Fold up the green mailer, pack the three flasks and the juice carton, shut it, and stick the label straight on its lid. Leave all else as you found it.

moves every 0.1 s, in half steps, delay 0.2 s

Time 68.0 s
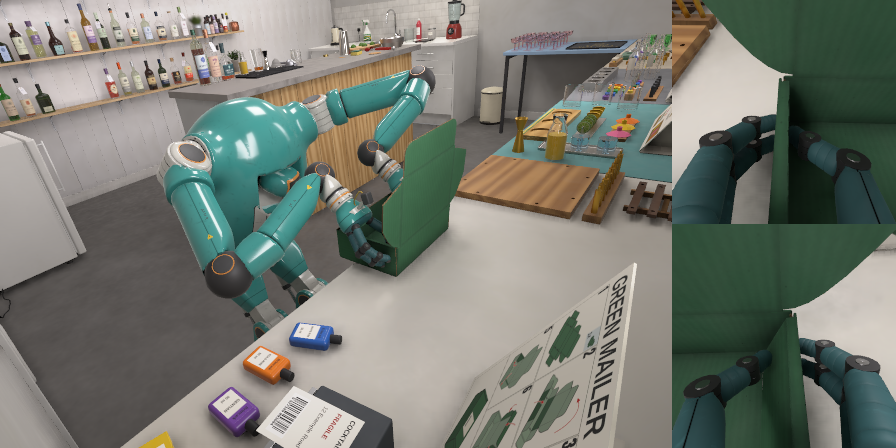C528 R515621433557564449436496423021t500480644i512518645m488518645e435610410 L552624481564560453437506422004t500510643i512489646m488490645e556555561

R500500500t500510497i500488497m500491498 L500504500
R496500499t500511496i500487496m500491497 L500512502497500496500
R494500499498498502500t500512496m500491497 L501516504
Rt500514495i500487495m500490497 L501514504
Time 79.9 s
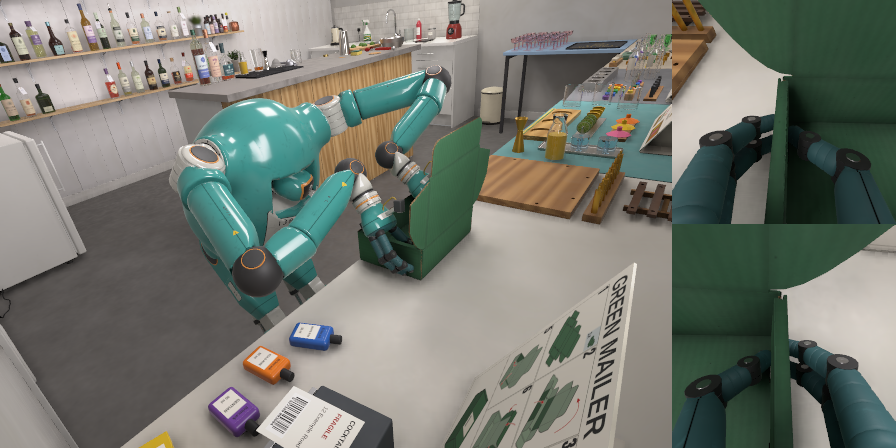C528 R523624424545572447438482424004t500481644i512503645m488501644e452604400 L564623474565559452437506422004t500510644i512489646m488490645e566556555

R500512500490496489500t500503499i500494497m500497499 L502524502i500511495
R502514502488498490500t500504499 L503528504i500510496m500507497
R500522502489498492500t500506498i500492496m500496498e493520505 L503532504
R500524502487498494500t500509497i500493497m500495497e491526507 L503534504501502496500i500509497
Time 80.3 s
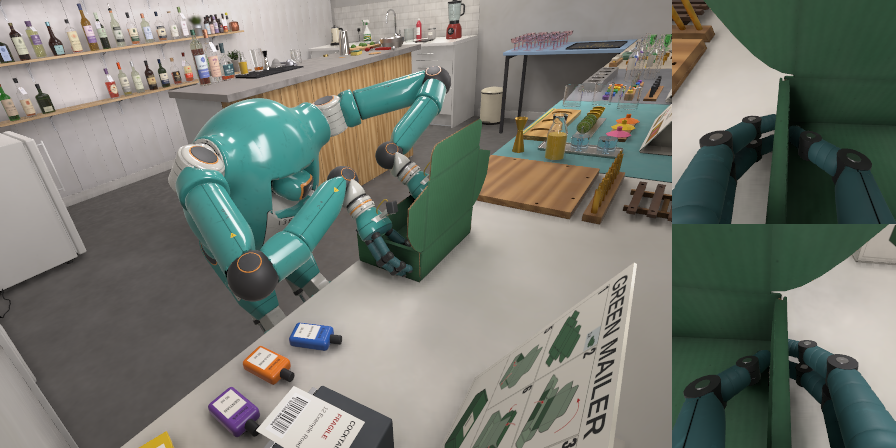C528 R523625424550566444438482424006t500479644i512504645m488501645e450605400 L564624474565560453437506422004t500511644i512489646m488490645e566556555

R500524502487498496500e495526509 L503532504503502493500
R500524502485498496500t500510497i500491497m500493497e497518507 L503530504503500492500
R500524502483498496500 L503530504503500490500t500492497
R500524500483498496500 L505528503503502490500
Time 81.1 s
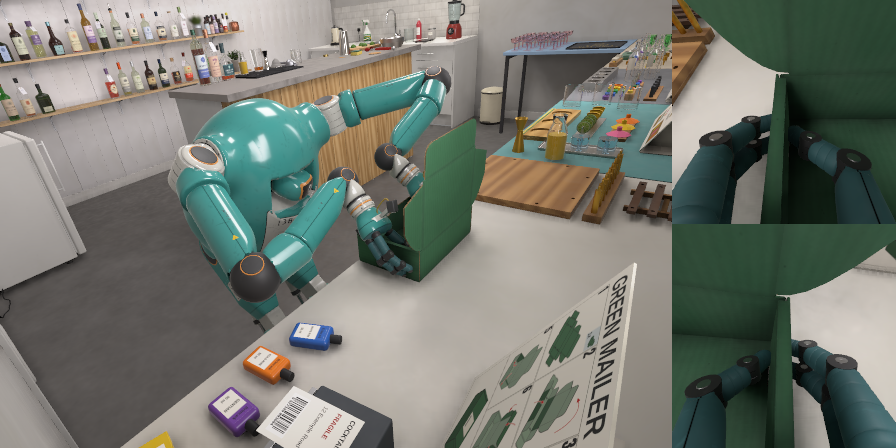C528 R523625425549565442439478424005t500480644i512504646m488500645e451607401 L564625474567560456437513424004t500511644i512488646m488490645e566556552

R502526500
hold
R502524498t500507498i500493497m500495498 Lt500494497i500508497m500505498
R502522498t500502499i500498499m500498499 L505522503t500498499i500503499m500502499
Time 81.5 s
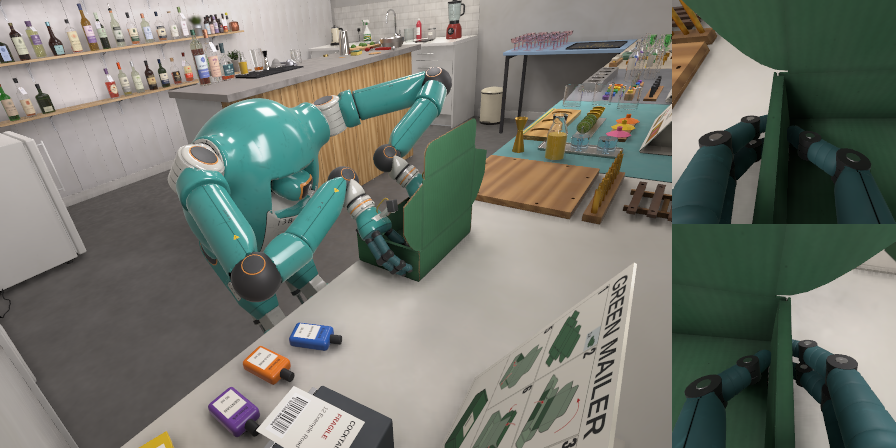C528 R523625425548565442439477424005t500480644i512504646m488500645e452607402 L564625474568560457438515423004t500510644i512487647m488489645e566556551

R502518498t500499500i500501500m500501500 L505518503t500501500i500499500m500499500
R502514498t500498500i500502500m500502500 L505512503t500503500i500499500m500498500
R502510498t500497500i500503500m500504500 L507508503t500504501i500498500m500497500
R502506498t500496500i500504500m500505500e499490494 L507504503t500505501i500497500m500497500
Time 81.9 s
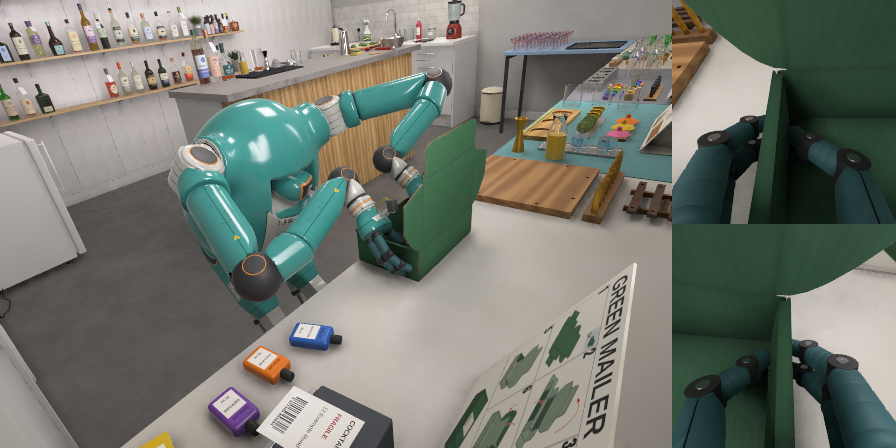C528 R523625425548565442439477424007t500479645i512505646m488501645e452607402 L563626474568560458438516423006t500510643i512486647m488488646e566557550

R500502498491500495500t500488500i500518500m500521501e503478492 L507500503t500513501i500488499m500488500
R498490500500502500500t500480501i500522501m500529502e506464487 L507492505496502499500t500521501i500481500m500480501
R496474503515504504500t500475501i500527501m500534502e508452487 L505480505499502506500t500524501i500478500m500477501
R492450503532506514500t500473500i500530500m500528501e508438483 L501452510505502521500
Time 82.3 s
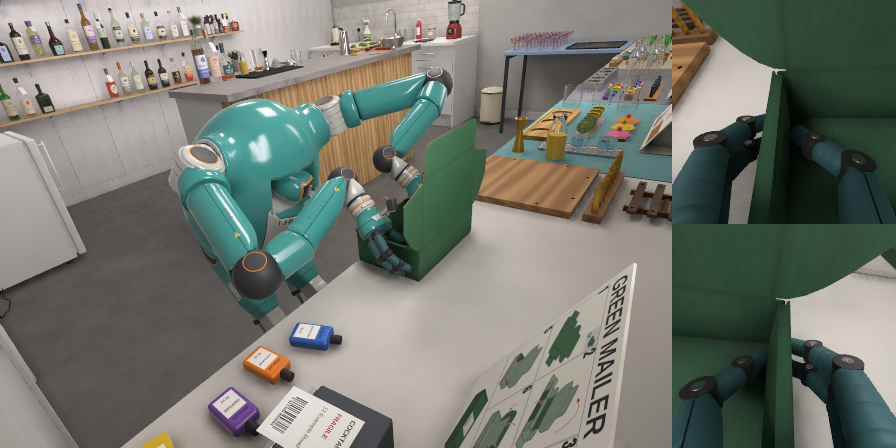C528 R523624425549564440439476424020t500473645i512511646m488509645e452605401 L564625474568560458438516423018t500517644i512481647m488483646e566556550

R487430506550508525500t500482499i500525499m500523499e508430483 L498428516511500537500
R478422503551498533500t500493499m500514499e494416475 L499414524514500542500
R471426498546482536500t500501500e475404467 L503412536514500540500
R464446489525460533500t500505500e452402464 L511424561510500531500t500501500
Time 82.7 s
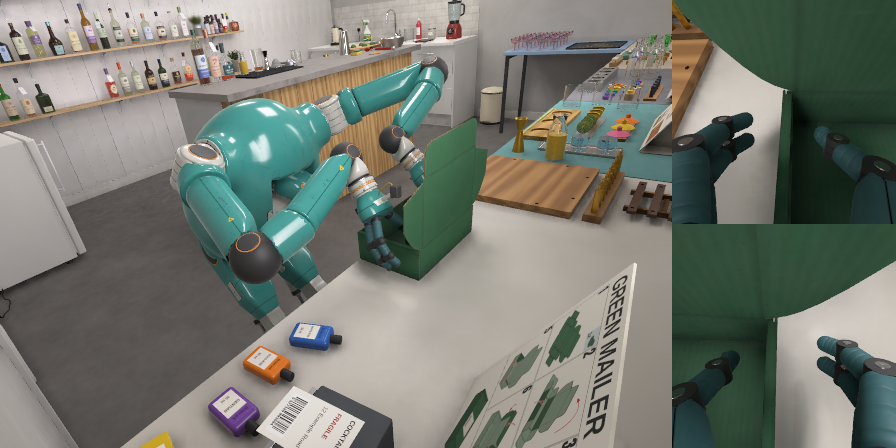C528 R521614426538581456438487423085t500443646i512545647m488545647e454592397 L564616477558571461437509423062t500540645i512461647m488461647e563547561

R461470479501440524500e437406467 L523442588505502520500
R462488475489432520500e438428475 L518470570503502510500
R464492473487430520500e447462481 L506492527
R467494466488428518500e454482486
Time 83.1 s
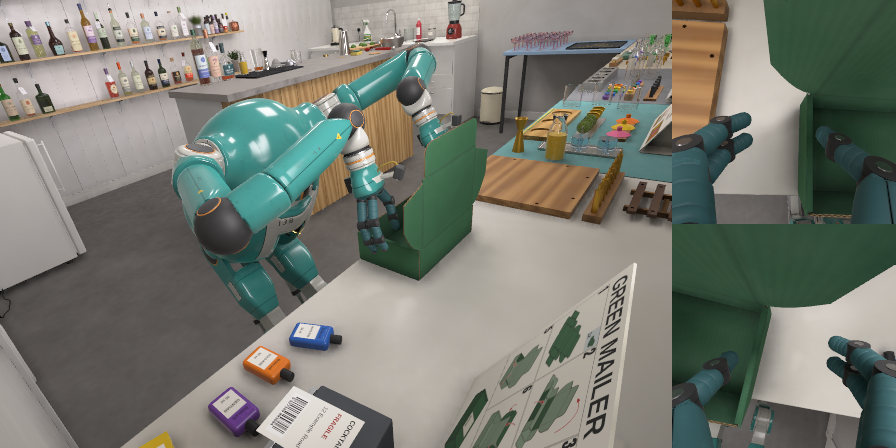C528 R513602424526595480465490407089t500446645i512552646m488552647e445570390 L566599490539585465435499424064t500541645i512460647m488460647e556542583

R469498464488428518500e454492486
R469498466488428518500 L500502500
R471498468488428518500
R475500465488430518500
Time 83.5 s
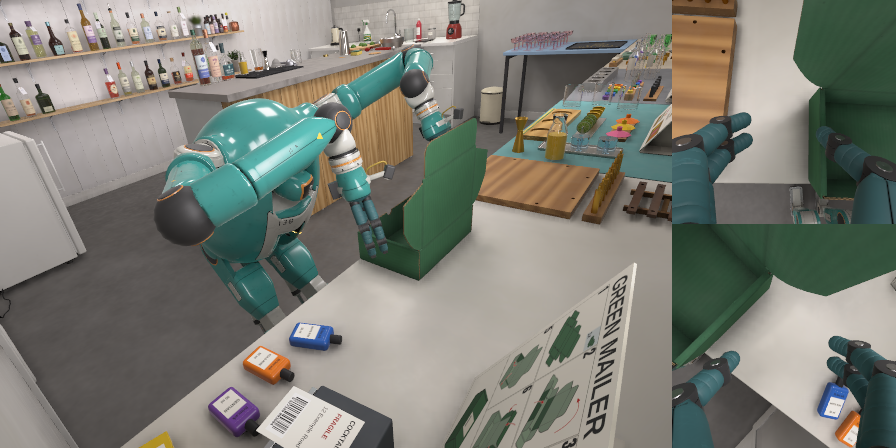C528 R504600417522596485526479406089t500446645i512552646m488552647e431564386 L567598493538586466435499424064t500541645i512459647m488460647e555542587

R475500463488428516500
R473502464490428516500
R473500464492428517500
R475500463492428517500
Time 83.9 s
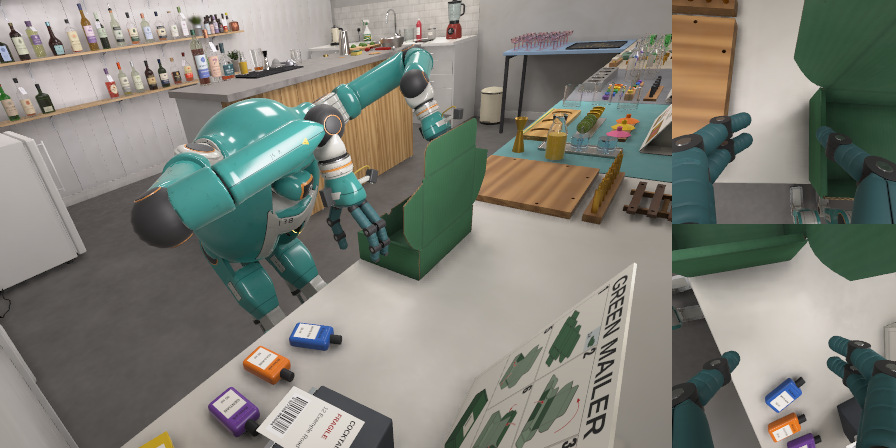C528 R498600409517598487574478436089t500446645i512552646m488552647e424564384 L567598493538586466435499424064t500541645i512459647m488460647e555542587

R473502466492428515500
R473500466494426515500
R471498466496426515500
R469500468496428513500
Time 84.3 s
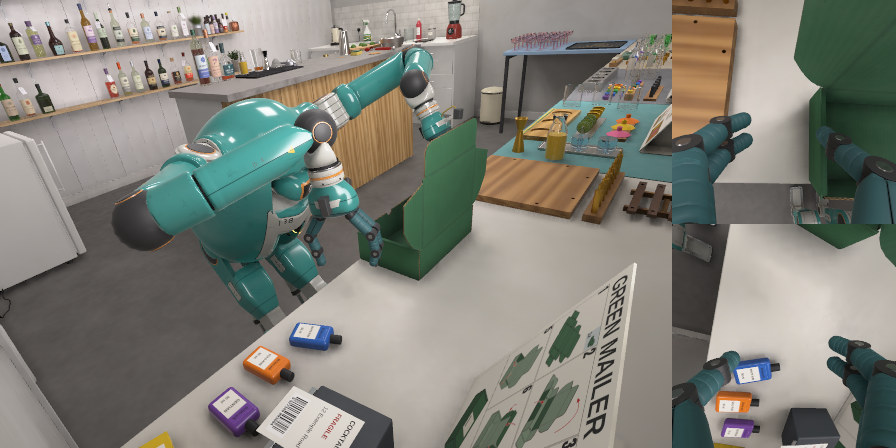C528 R493600402513599489597485479089t500446645i512552646m488552647e419564384 L567598493538586466435499424064t500541645i512459647m488460647e555542587

R469500468498426512500e469494498
R469500468500426512500e470490502
R469500468500426512500
R469502468501426510500
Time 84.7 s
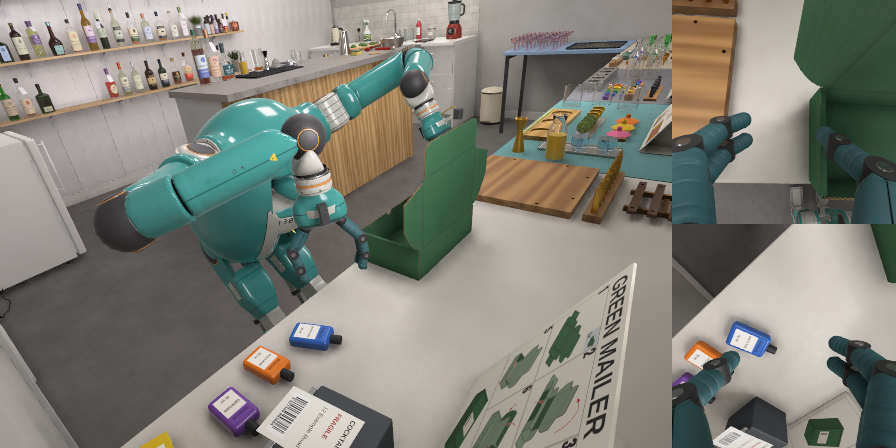C528 R485600394507600493591496541089t500446645i512552646m488552647e410563384 L567598493538586466435499424064t500541645i512459647m488460647e555542587

R467502468503426508500
R467504466505426507500
R469504470505428507500
R481502479503452506500
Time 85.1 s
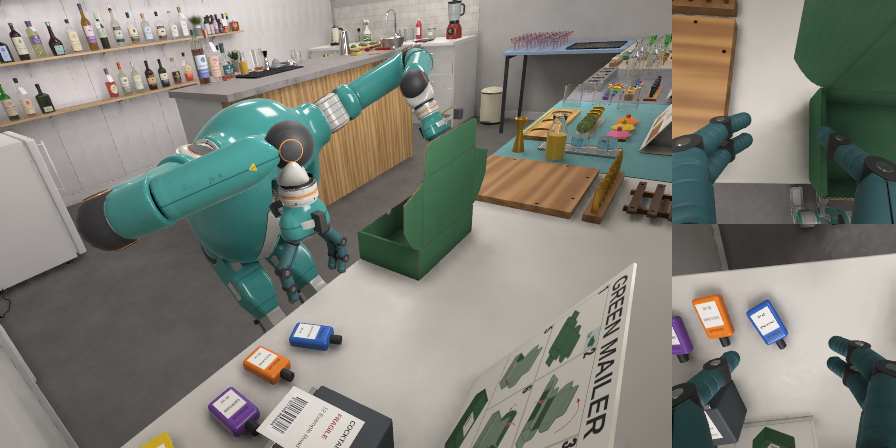C528 R479600388504600497561500579089t500446645i512552646m488552647e406563384 L567598493538586466435499424064t500541645i512459647m488460647e555543587

R493500493500480502500
hold
R500500500
R500502500t500503500i500497500m500497500
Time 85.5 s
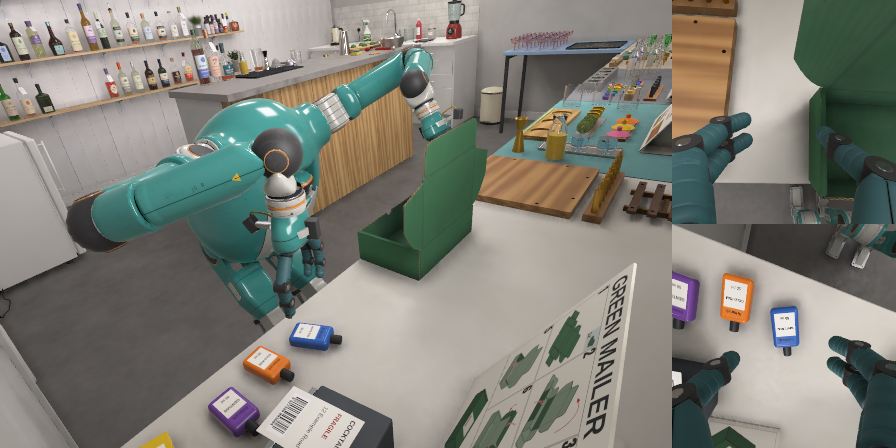C528 R475601384501600500529500596089t500446645i512552646m488552647e403563384 L567598493538586466435499424064t500541645i512459647m488460647e555543587

R500528502500498500500t500512500i500488500m500489500
R498558502500496500500t500512500i500487500m500488500
R498568502500496500500t500509500i500488500m500488500 L500500500
R498564502500496500500t500505500i500488500m500488500
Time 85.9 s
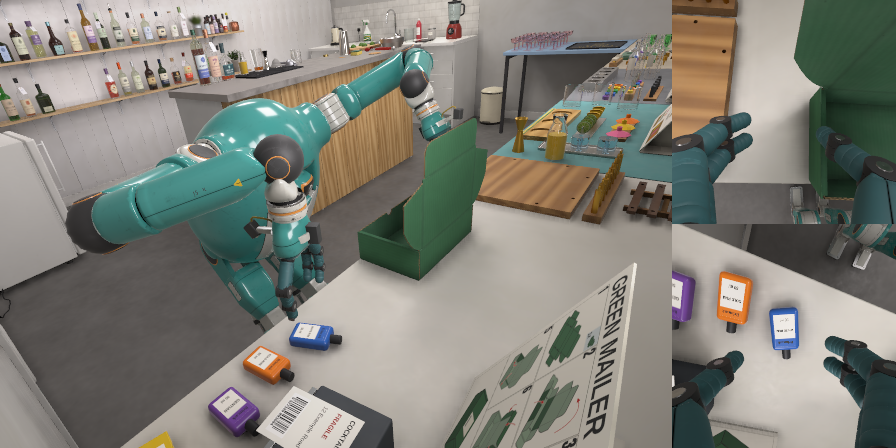C528 R475605384501600500528500596075t500453645i512546646m488546647e402564384 L567598493538586466435499424064t500541645i512459647m488460647e555542587

R500556500t500504500i500488500m500488500
R500552500t500508500i500488500m500488500e492508499
R500550500t500512500i500489500m500489500
R500546502t500512500i500495500m500495500
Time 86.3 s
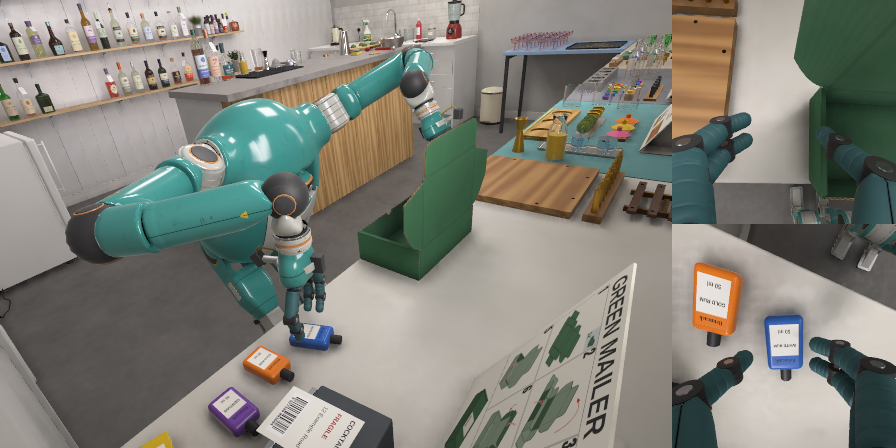C528 R474619384500600500526500597054t500461645i512531646m488532647e400568384 L567598493538586466435499424064t500541645i512459647m488460647e555543587

R500534500t500505500i500500501m500499500
Ri500498501m500498500
Rt500504499i500497501m500496500
R497530496
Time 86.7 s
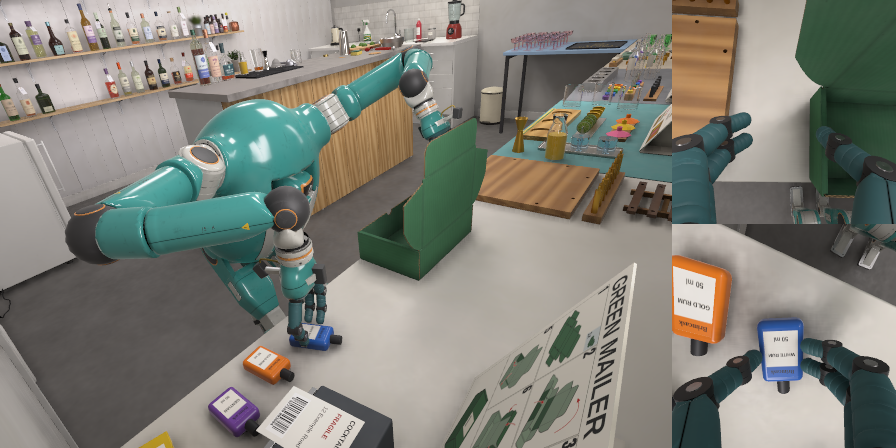C528 R475623385502600500526499597038t500469646i512524644m488524646e400569384 L567598494538586466435499424064t500541645i512459647m488460647e555543587

hold
Rm500497500
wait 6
R497514494
R499494494
R499458496
R500420498t500503499i500496500m500496500
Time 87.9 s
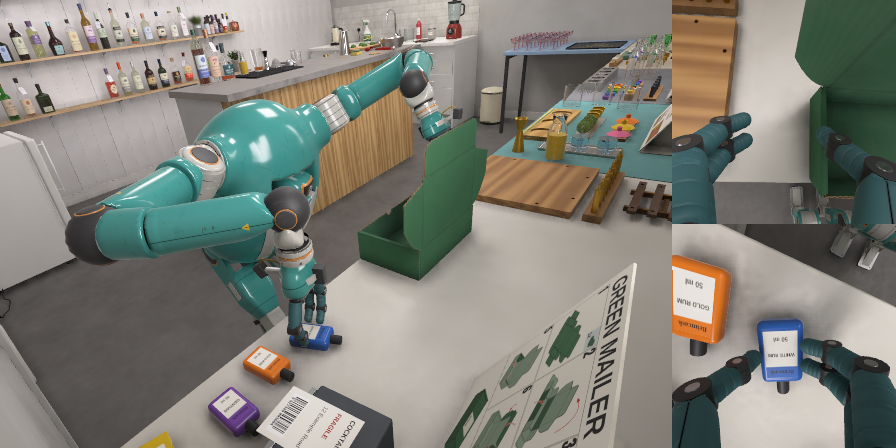C528 R475623385501600501526499597037t500470645i512524645m488524646e400569384 L567598494538586466435499424064t500541645i512459647m488460647e555543587

R498400500t500504499i500495500m500495500
R500402502t500500501i500501501m500501501
R502438500t500502501m500503501
R500480500t500499501i500502501m500502501
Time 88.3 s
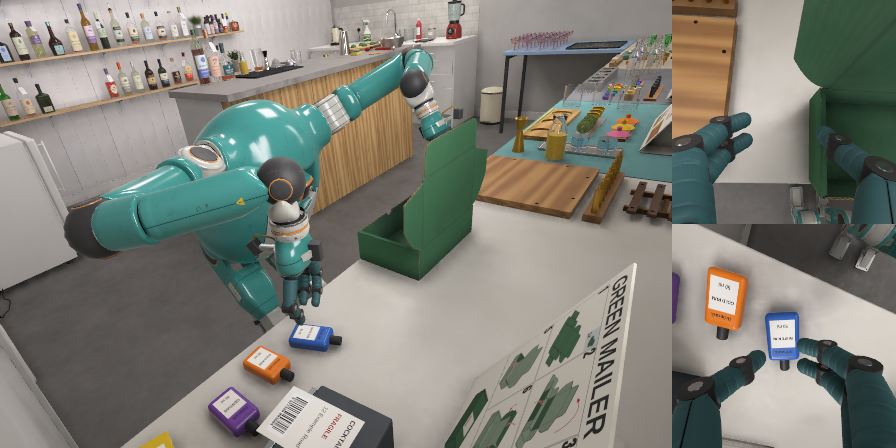C528 R474605384501600500526500597028t500474644i512519645m488519646e402564384 L567598494538586466435499424064t500541645i512459647m488460647e555543587

R500498500i500502500m500502500
Rt500501500i500499500m500499500
R500500500t500505499i500497499m500497499 L500500500
R502500500t500508498i500494498m500494498
R502498500t500501500i500502500m500502500
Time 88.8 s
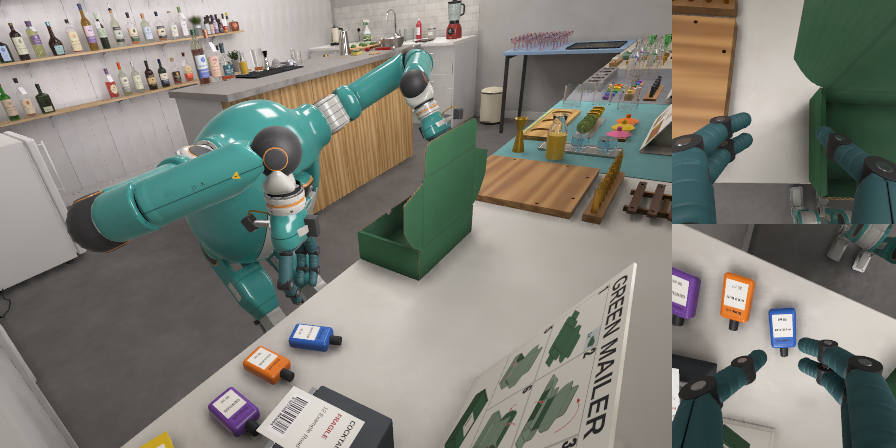C528 R474600384501600500526500597030t500475645i512522646m488522646e403563384 L567598493538586466435499424064t500541645i512459647m488460647e555543587

Rt500498501
Rm500504501
Ri500502501
hold
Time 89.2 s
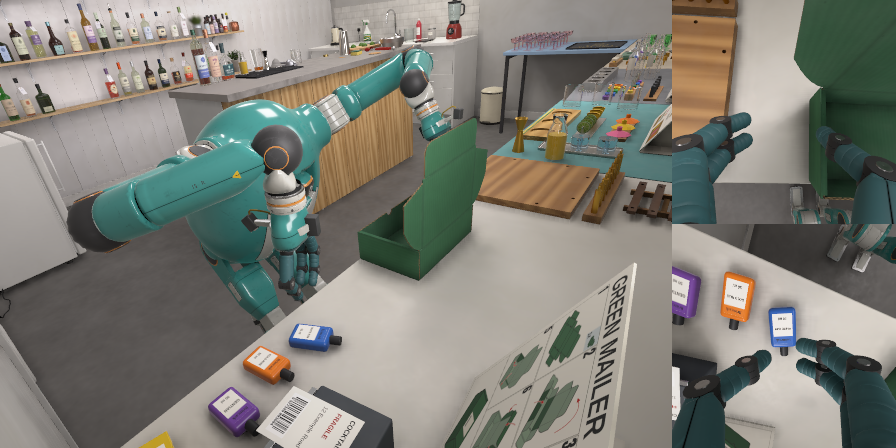C528 R475600384501600500526500597027t500477645i512522646m488522646e403563384 L567598493538586466435499424064t500541645i512459647m488460647e555543587

R500512498
R500542498
R499566496
R499570496
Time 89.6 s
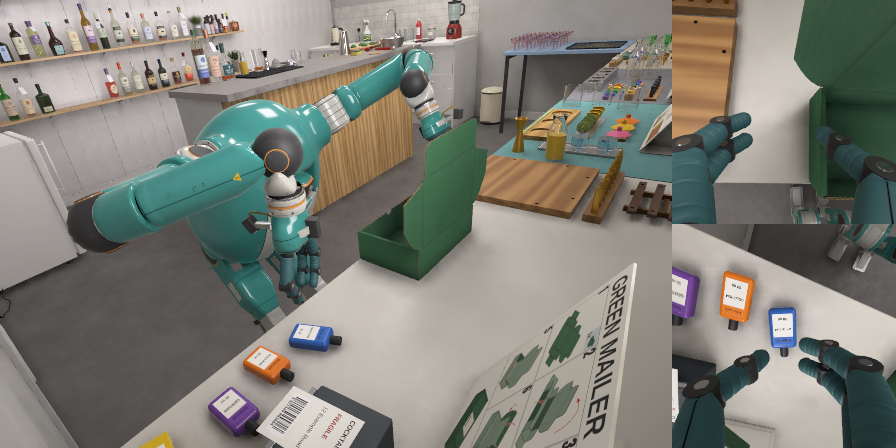C528 R475604384501600500526500597029t500477645i512523647m488522646e402564384 L567598493538586466435499424064t500541645i512459647m488460647e555543587

R500564498
R500556500
R500552500
R500552500
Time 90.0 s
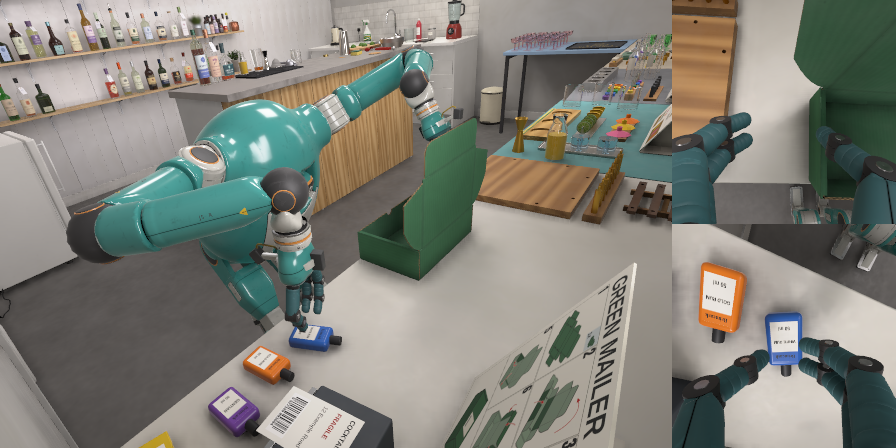C528 R475617383500600500526500597029t500477645i512523647m488522646e401568384 L567598493538586466435499424064t500541645i512459647m488460647e555543587

R498544500
R498538498
Rm500503502
Ri500502503m500504503
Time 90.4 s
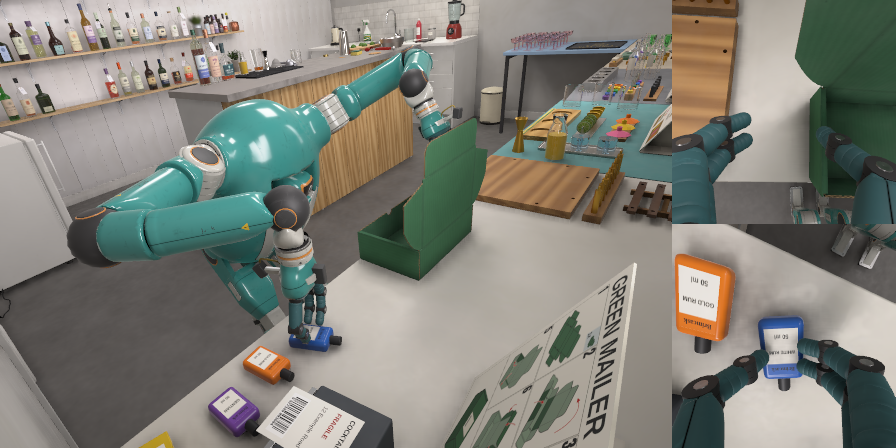C528 R475622384502600500526499597027t500476645i512521644m488520645e400570384 L567598494538586466435499424064t500541645i512459647m488460647e555543587

R497530496i500503503
R497512496i500503504m500505504
R497486496i500504504
R499448496t500500501m500506503
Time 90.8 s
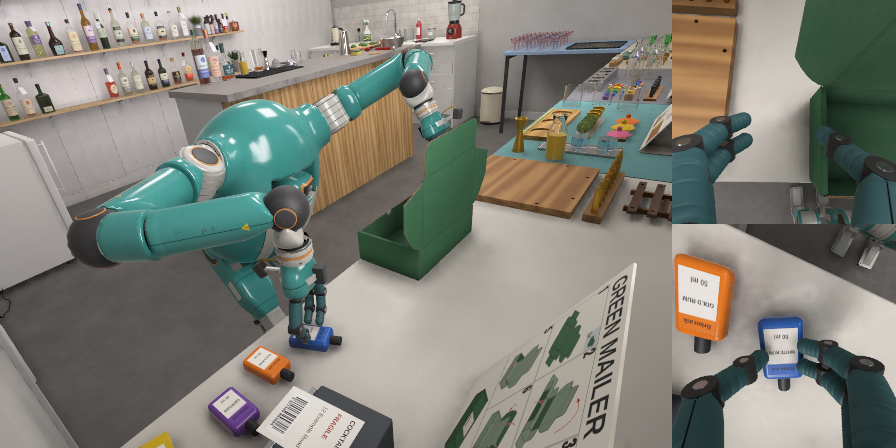C528 R475622384502600501526499597027t500476645i512521645m488520645e400571384 L567598494538586466435499424064t500541645i512459647m488460647e555543587

R502410500i500501500m500502500e508466501 Le500500500
R500398502i500498499m500499499
R498412500m500498499
R500452500i500499499m500498499
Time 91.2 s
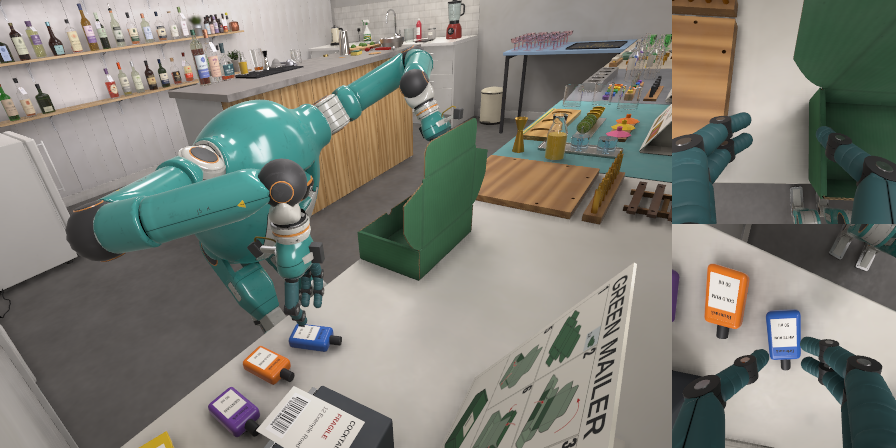C528 R475609384501600500526500597031t500476646i512524648m488525648e401567384 L567598493538586466435499424064t500541645i512459647m488460647e555543587

Rt500500499
R500500500
hold
R500510500
R500542500
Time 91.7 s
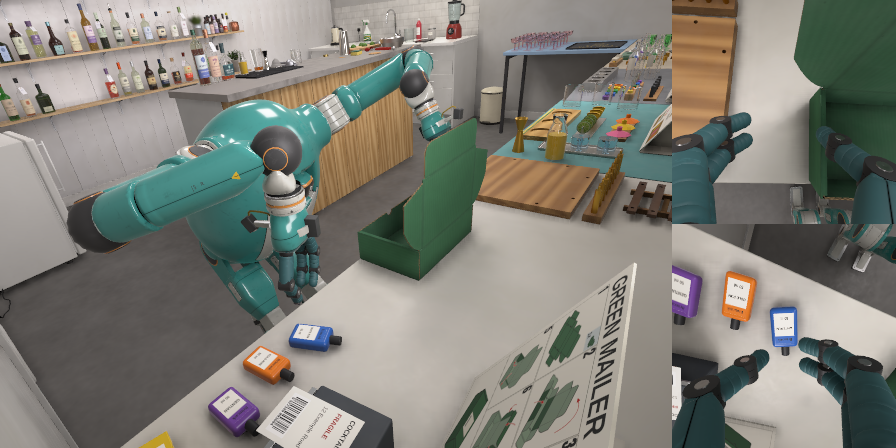C528 R474600384501600500526500597029t500476645i512523647m488523647e403563384 L567598493538586466435499424064t500541645i512459647m488460647e555543587

R500568500
R500570498
R500562500
R500556500
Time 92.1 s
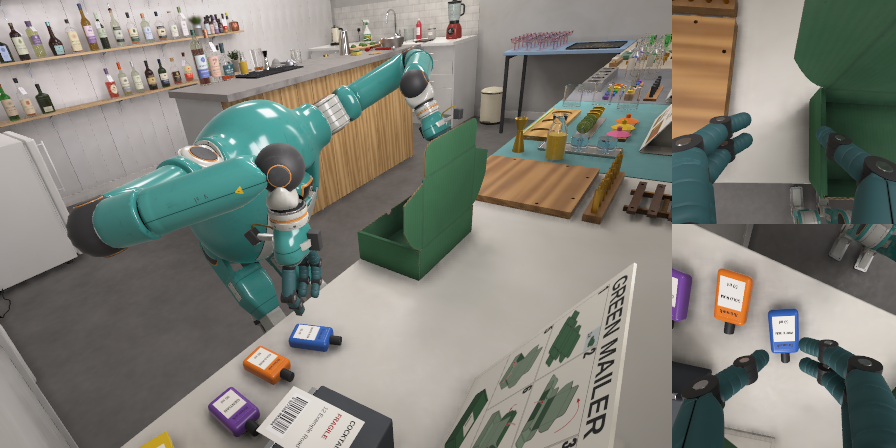C528 R474608384500600500526500597029t500476645i512523647m488523647e402566384 L567598493538586466435499424064t500541645i512459647m488460647e555543587

R500552500
R500552500
R500546500
R498538498
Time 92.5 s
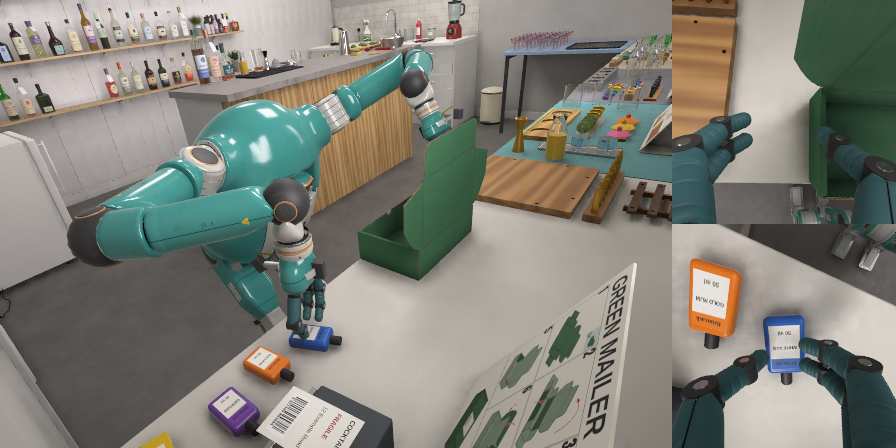C528 R475621383500600500526500597029t500476645i512523647m488523647e400570384 L567598493538586466435499424064t500541645i512459647m488460647e555543587

hold
Rt500501501i500503503m500503503
R497530494i500504503m500504503
R497512494i500504504e502496500
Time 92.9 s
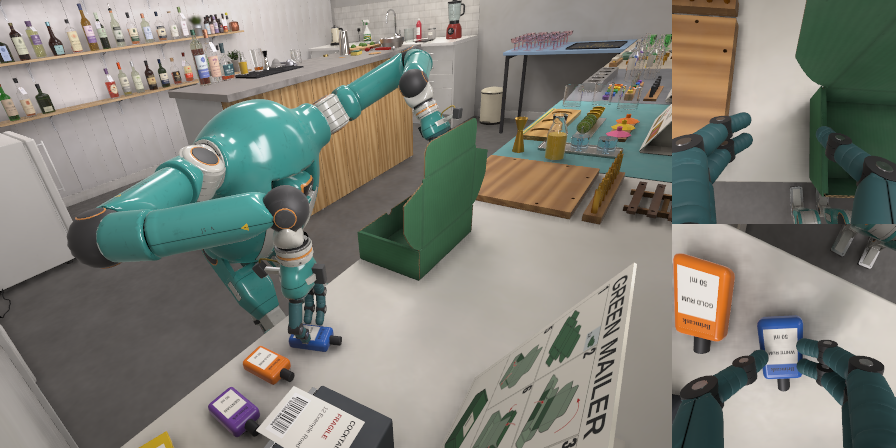C528 R475622384502600500526499597027t500476645i512520644m488520645e400571384 L567598494538586466435499424064t500541645i512459647m488460647e555543587

R499488496i500504504m500504503e502488500
R500448498498502502500i500504503
R500410500m500501501
R500396500i500499499m500499499
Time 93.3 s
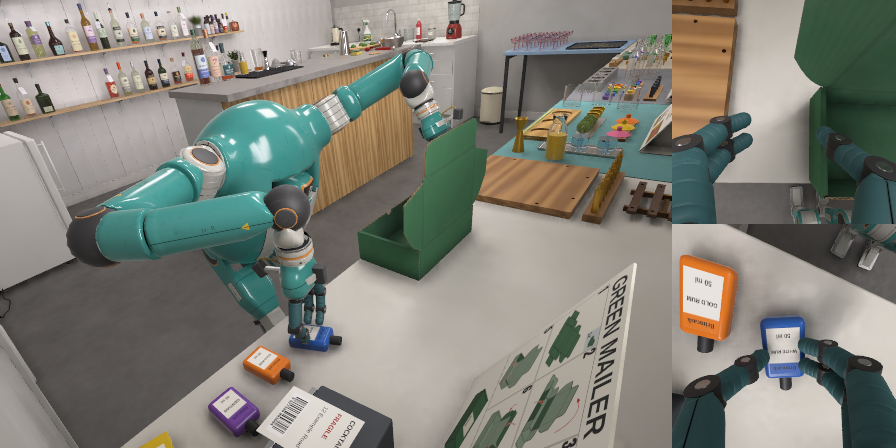C528 R475622383501600501526499597029t500477646i512523647m488523647e400570384 L567598493538586466435499424064t500541645i512459647m488460647e555544587

R500412500i500498499m500498499
R500454500i500498499
Ri500499499
R500500500
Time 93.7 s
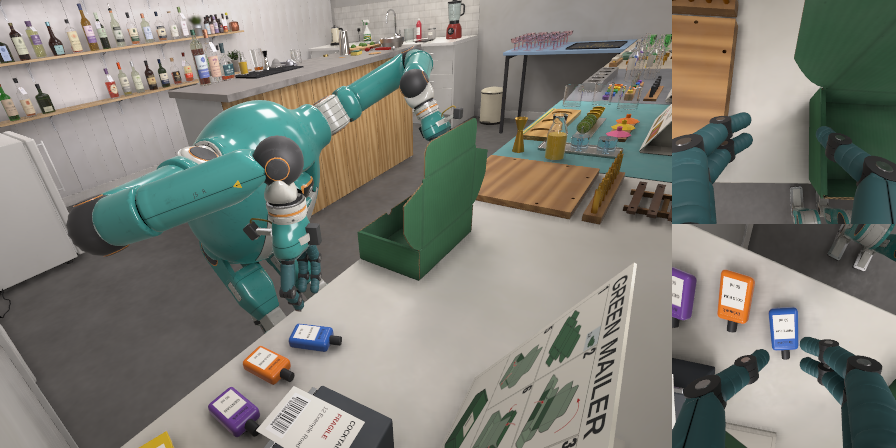C528 R474602384501600500526500596030t500477646i512524648m488523647e403564384 L567598494538586466435499424064t500541645i512459647m488460647e555544587

R500500500
R500504500t500495500i500505500m500504500e496492501 Le500488500
R500518500t500487500i500513500m500513500
R500532500t500481500i500519500m500518500
